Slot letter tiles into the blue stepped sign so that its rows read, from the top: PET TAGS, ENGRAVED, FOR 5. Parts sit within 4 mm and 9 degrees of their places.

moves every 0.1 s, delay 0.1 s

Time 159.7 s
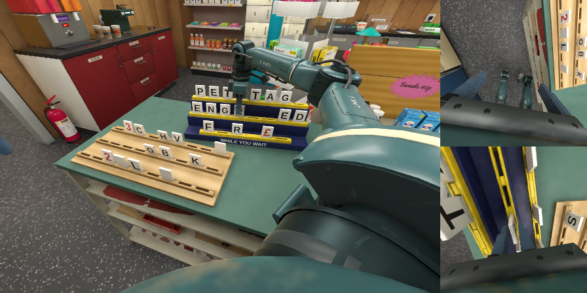C542 R517591406500600500484500401022e562541346 L408546288500600500573500569110e390502215 E457541

R499479499500499500500
R497476498500497500500
R487481493500489500500
R476490487500480500500
R462496480500469500500
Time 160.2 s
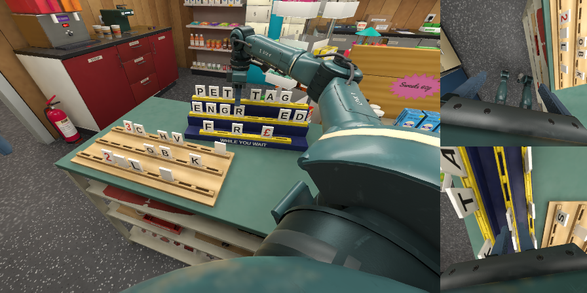C542 R513582404500600500494500400022e561538347 L408546288500600500572500569110e390502215 E457541

R452499475500460500500
R445500470500454499500
R444500469500453500500
R443500469500452500500
R443500469499452500500e465495504
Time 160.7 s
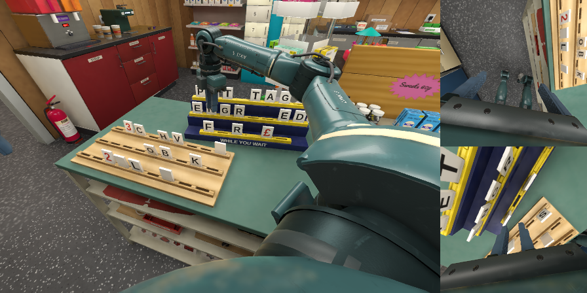C542 R488581390500600501564501423022e551538349 L408546288500600500573500569110e390502215 E457541

R443500469499452500500
R443500470500452500500
R443500469500452500500
R443500469500452500500
R443500469500452500500
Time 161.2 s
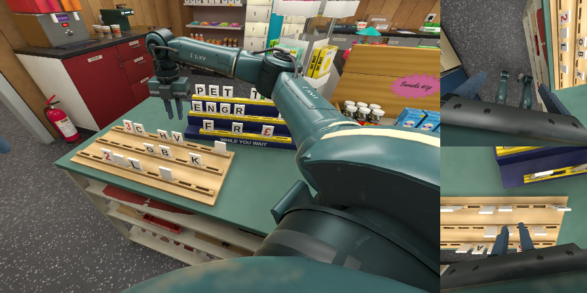C542 R458580374500600500600500499022e531536350 L408545288500600500572500569110e391501215 E457541

R443500470500452500500
R444500470500452501500
R444500469500452501500
R448501471500456500500
R454504475500461500500
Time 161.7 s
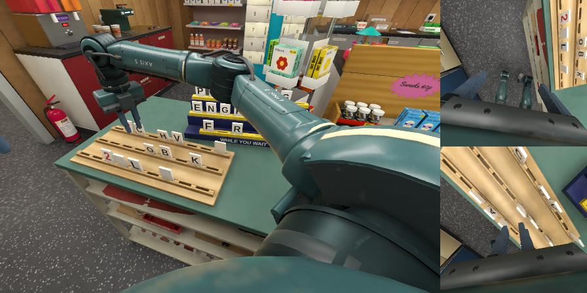C542 R429580358500600500566500575022e504535343 L408545288500600500572500569110e391501215 E457541

R466513482500471501500
R478523489500481501500
R489529495500490500500
R495529498500496500500
R499525499
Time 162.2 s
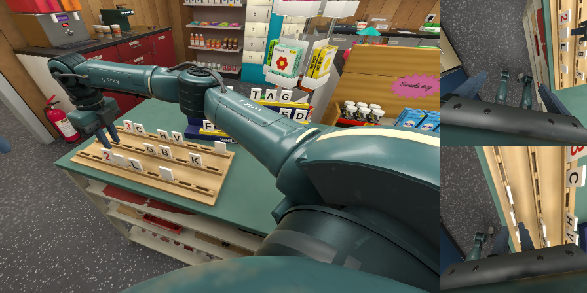C542 R416590351500600500533500594022e489538333 L408545288500600500573500569110e391501215 E457541

R500518500
R500511501
R500505501
R500502500
hold
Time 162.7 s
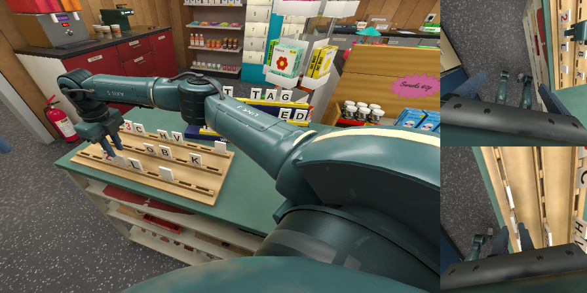C542 R415597351500600499533501595022e488542333 L408545288500600500572500569110e391501215 E457541

hold
hold
hold
hold
hold
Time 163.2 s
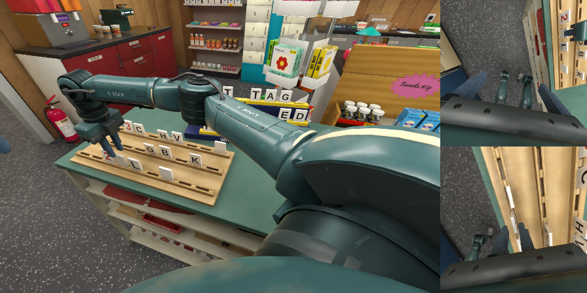C542 R415597351500600499533500594022e488543333 L408545288500600500572500569110e391501215 E457541

hold
hold
hold
R500505500500499500500
R500510501
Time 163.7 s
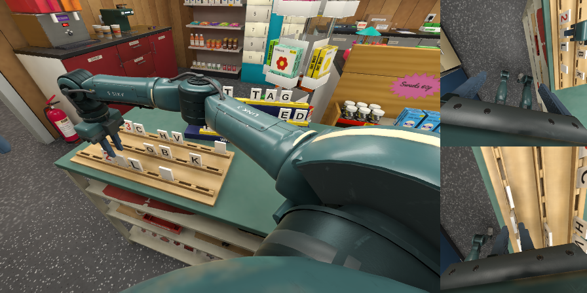C542 R415597351500600499533501595022e488543333 L408545288500600500572500569110e391501215 E457541

R500514501500499501500
R500515500
R500513500
R500510500
R500506500
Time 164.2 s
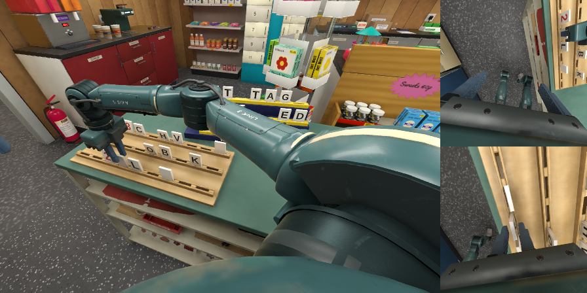C542 R415604351499600500531501595022e489546334 L408545288500600500572500569110e391501215 E457541

R500504500500500500478
hold
hold
hold
hold
